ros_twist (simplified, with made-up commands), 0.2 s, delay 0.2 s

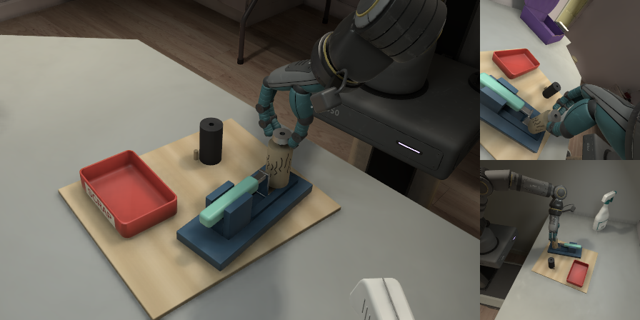R 478 42 873, 0 0 -100, -12 -99 0, 22, tips 12 21 105, 20 56 106, 5 56 106. Camera 918 315 1259, -61 -46 -65, -64 76 6

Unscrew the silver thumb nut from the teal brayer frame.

twist: {linear: {x: 0.003, y: -0.003, z: -0.001}, angular: {x: -0.01, y: 0.00, z: 1.40}}
gripper: {position: 0.003}
thumb: {thumb_x: 0.003, thumb_y: 0.035, thumb_z: -0.011}
index: {index_x: -0.002, index_y: -0.009, index_z: -0.006}
middle: {middle_x: 0.000, middle_y: -0.011, middle_z: -0.009}
